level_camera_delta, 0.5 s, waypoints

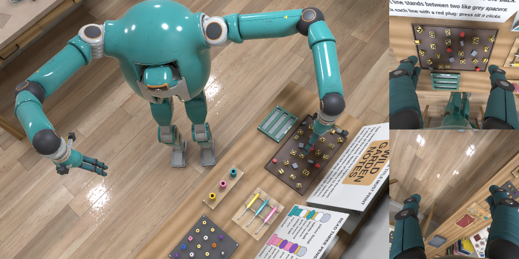R -500 1022 383, 0 100 0, 100 0 0, 126, tips 0 -75 146, 12 74 147, -12 74 147. L 314 1183 537, 0 100 0, -67 0 -74, 126, tips 0 76 145, 12 -76 146, -12 -74 146. Base. Camera 1361, -11 89 45, 99 12 0

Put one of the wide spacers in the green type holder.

R500500500 L500500500500500500489t500481506i500484491m500517505 B500500500
